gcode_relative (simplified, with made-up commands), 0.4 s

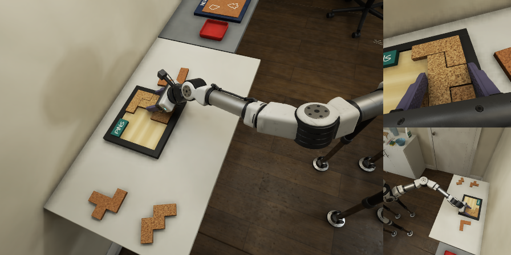R 1032 -133 838, 74 -30 -60, -38 -93 0, 70. Base. Camera 820 435 1589, 8 -50 -86, -100 0 -9

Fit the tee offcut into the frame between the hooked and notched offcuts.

G91 G1 X-0.4 Y-0.5 Z-0.2 A0.0 B0.0 C0.0 S85.0
